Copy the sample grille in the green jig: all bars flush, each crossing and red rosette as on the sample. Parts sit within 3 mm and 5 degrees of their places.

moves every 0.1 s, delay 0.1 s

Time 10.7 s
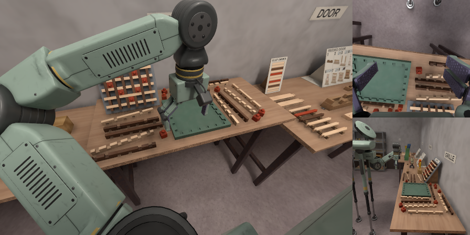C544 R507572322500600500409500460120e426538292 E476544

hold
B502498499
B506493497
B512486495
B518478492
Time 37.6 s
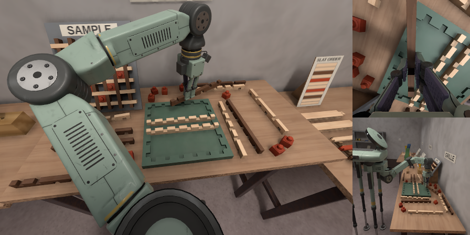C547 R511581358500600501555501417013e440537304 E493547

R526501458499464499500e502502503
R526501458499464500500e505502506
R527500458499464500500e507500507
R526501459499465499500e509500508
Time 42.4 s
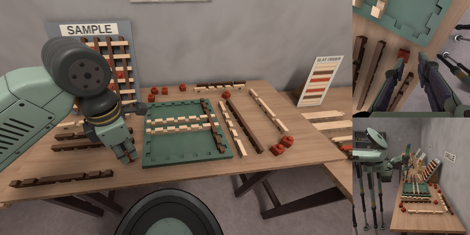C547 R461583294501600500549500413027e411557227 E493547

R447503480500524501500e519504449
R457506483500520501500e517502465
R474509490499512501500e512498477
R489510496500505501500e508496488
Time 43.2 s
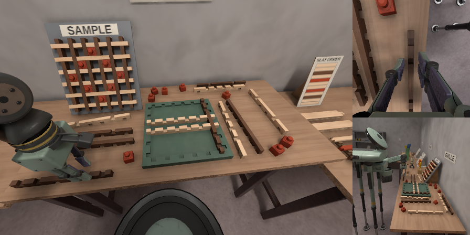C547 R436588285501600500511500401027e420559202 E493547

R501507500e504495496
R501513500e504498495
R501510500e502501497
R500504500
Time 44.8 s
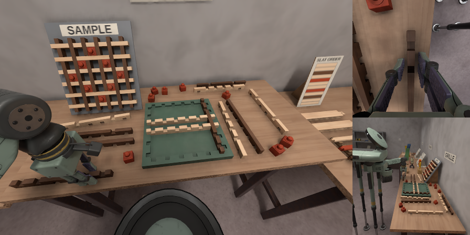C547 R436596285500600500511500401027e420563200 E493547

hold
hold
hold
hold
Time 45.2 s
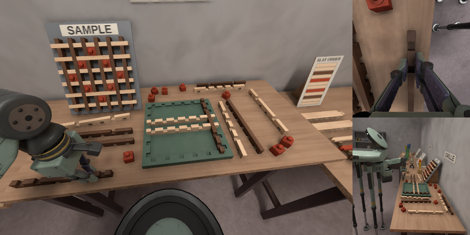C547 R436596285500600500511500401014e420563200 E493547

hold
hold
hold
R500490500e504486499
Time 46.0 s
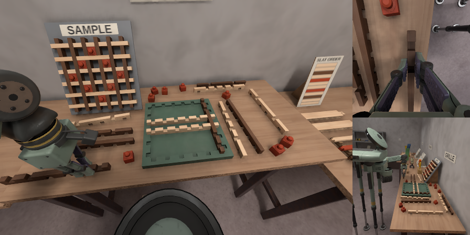C547 R438586287500600500517500401013e422554201 E493547

R526490542500470500500e488475546
R530499548500466500500e479490558
R530501548501465500500e481496561
R531501548501465500500e484499562
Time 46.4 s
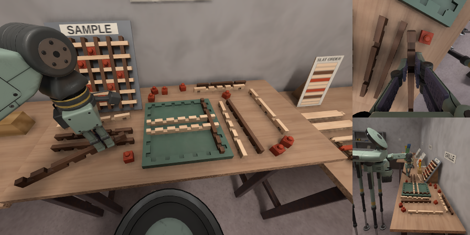C547 R447580302500600499552499414013e419539219 E493547

R531501548501464500500e489501565
R530500547501465500500e494504565
R531500549501465500500e499504566
R531501549501465500500e508495560
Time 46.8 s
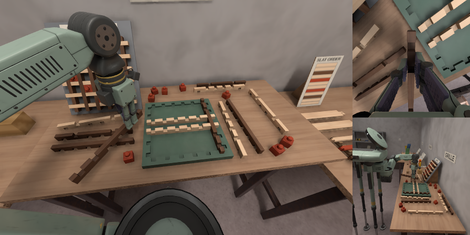C547 R462580325500600499591499458013e415538247 E493547

R529502546501466501500e512495554
R525505539501471501500e511501546
R519510531501477500500e507510538
R511512519501486500500e502512523
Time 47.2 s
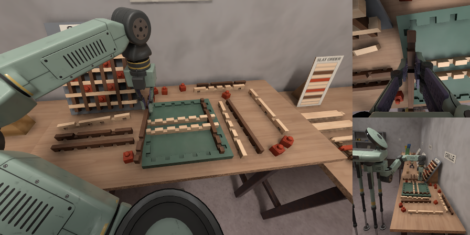C547 R474582343500600499600500502013e419537271 E493547

R504513508
R500508501501499500500
R500503499
hold
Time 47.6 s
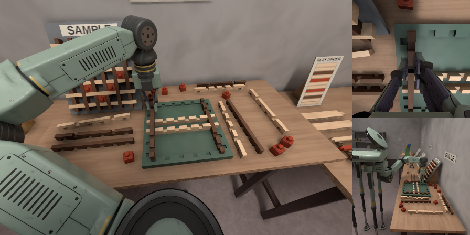C547 R476586346500600500599500511013e420541277 E493547

hold
R499504501
R499509501499500500500
R500511501
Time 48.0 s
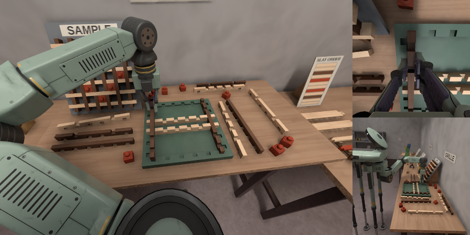C547 R476587346500600500599500511013e420541277 E493547

R500511500
R500509500
R499508500501500500500
R500505500
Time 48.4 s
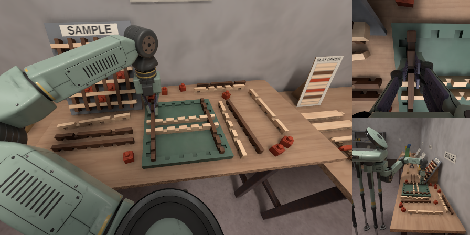C547 R476591346500600499599500512013e419543278 E493547

R500504500
R500504500
R500504500
hold
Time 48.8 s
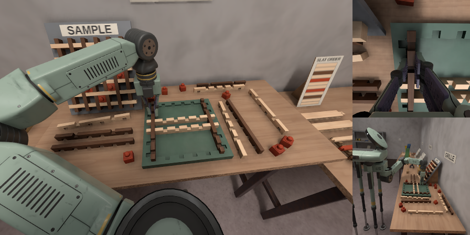C547 R476593346500600499599500512013e419544278 E493547

hold
hold
R500501500501500500514
hold
hold
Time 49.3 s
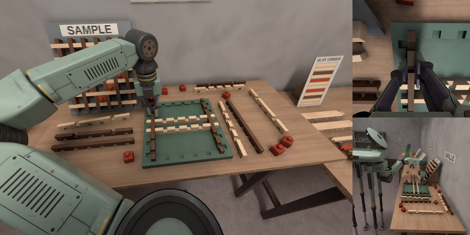C547 R476593346500600499599500512013e419544278 E493547

hold
hold
hold
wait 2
R500489500
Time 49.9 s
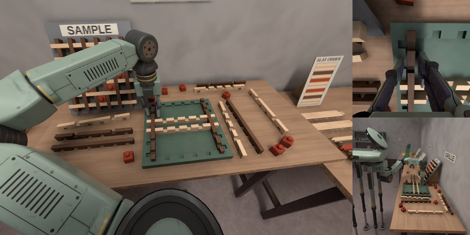C547 R476594346500600500599500512027e418544277 E493547

R504479499
R521475496
R540480493500501500500
R554488491e517495530
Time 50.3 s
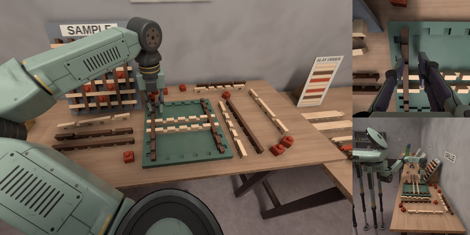C547 R479587346500600500599500512027e421540278 E493547

R561496489500501500500e520501538
R564500488e525500540
R565500488500502500500e530502543
R565500489e535499542
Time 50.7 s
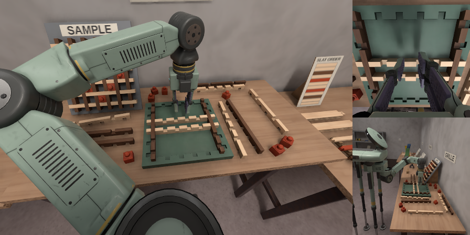C547 R505584341500600500599500510027e430538293 E493547

R565500489499501499500e540504544
R564500488500501499500e544502540
R563501489500501499500e547498534
R557503490500501499500e545505532
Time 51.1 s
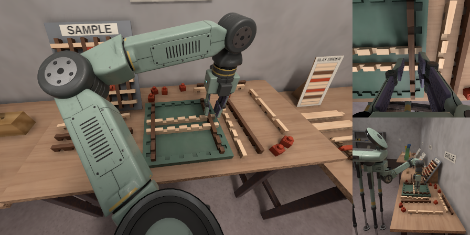C547 R536583335499600500600501508027e447538311 E493547

R546506492500501499500e538509526
R526509495e521507514
R511510498
R502507500
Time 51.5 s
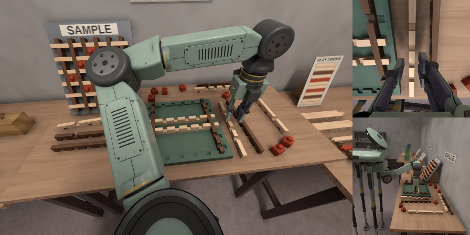C547 R552586332499600500600501507027e463540322 E493547

hold
hold
hold
hold
R499507500
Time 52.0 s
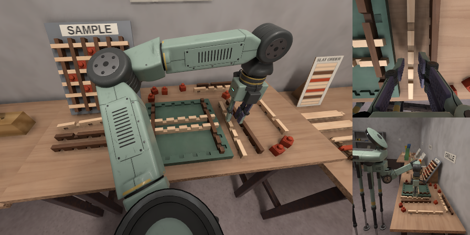C547 R552588332500600500600500507027e463541322 E493547

R499514500
R499512501
hold
hold
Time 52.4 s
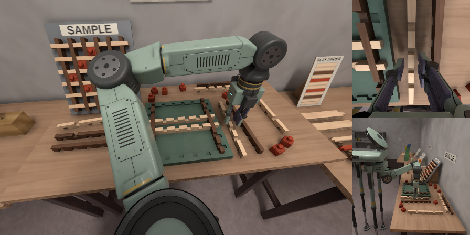C547 R552592332500600500600500507027e463542322 E493547

hold
R500505500
R500511499
R500513499
R500510500
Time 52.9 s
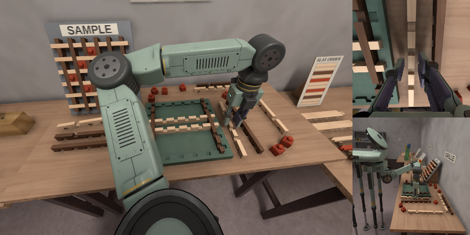C547 R552593332500600500600500507027e463543323 E493547

hold
hold
R500500500500500500479
hold
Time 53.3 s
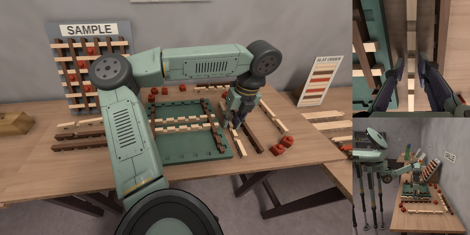C547 R552596332500600500600500507027e462544323 E493547

hold
hold
hold
hold
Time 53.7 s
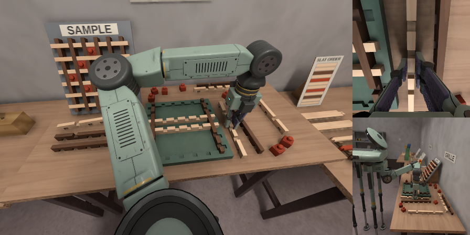C547 R552596332500600500600500507014e462544323 E493547

hold
hold
hold
hold
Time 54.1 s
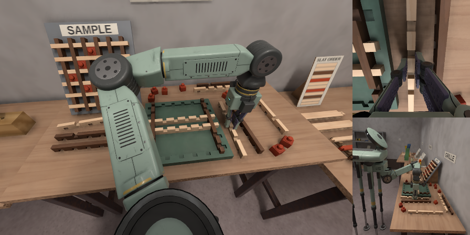C547 R552596332500600500600500507013e462544323 E493547

R500490500
R499479499500501500500
R495466497500506500500
R489461493500512500500
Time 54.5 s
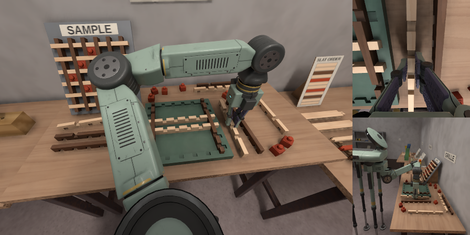C547 R552594332500600500600500507013e462542322 E493547

R479472486500521500500e485502493
R470488480500529500500e477516495
R467498479499533501500e473519494
R466500478499534501500e470508485
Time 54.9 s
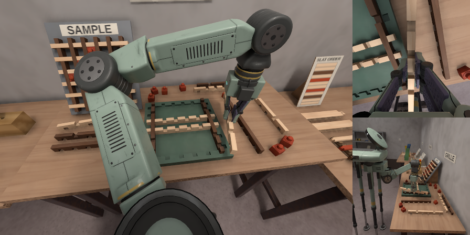C547 R543581326501600501597499477013e456543319 E493547

R465501477500535501500e467500477
R466501478500534501500e467500475
R466500478499535501500e467503474
R466500477499535501500e468504472
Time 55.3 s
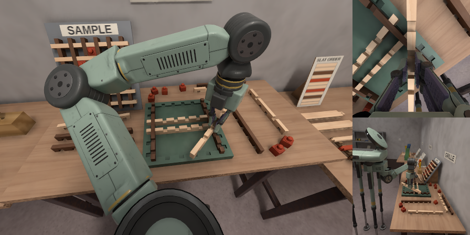C547 R529581317500600501575500433013e442545311 E493547

R466501477499534500500e468501466
R467502479499533501500e469499462
R471506482499529501500e473499463
R478510485499523501500e478500468
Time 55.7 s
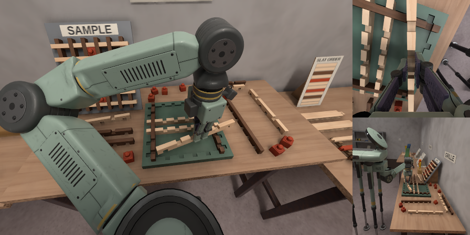C547 R516581309501600501539500408013e429546297 E493547

R487512490499514500500e486503480
R495512496
R499507500500501500500
R500502500
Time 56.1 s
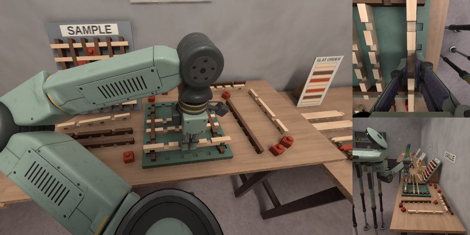C547 R508585304500600500512500401013e422548288 E493547

hold
hold
R500504500
R500509500
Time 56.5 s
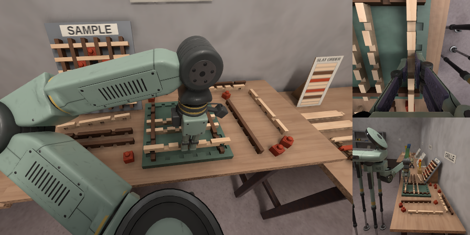C547 R508586304500600500511500401013e422548288 E493547

R500511500
R500511500
R500509500
R500507500
